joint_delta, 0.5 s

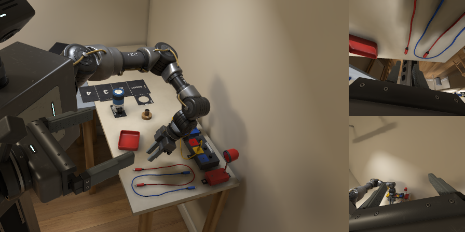R joints 150 59 -112 144 -11 -11 -47, 386 -93 679, 47 88 -7, 88 -47 1, 110. L joints 54 68 -80 102 -83 16 152, 274 416 95, -47 -35 -81, 54 -84 4, 33. Torso joints 835. Base. Camera 579 -396 1022, -21 74 -63, 92 36 12

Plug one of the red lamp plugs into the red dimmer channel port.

R500499500498500502501500 L539468411452511532488500 T499 B500500500
